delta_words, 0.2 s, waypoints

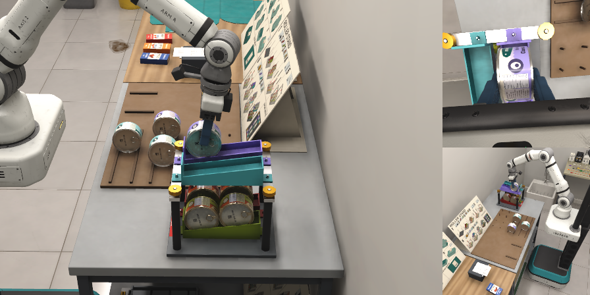R -32 793 1299, -18 98 0, 1 0 100, 43. Base. Camera 1044, 0 54 84, 100 -1 0

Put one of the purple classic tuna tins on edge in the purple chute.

R down 4 close 6 B500500500
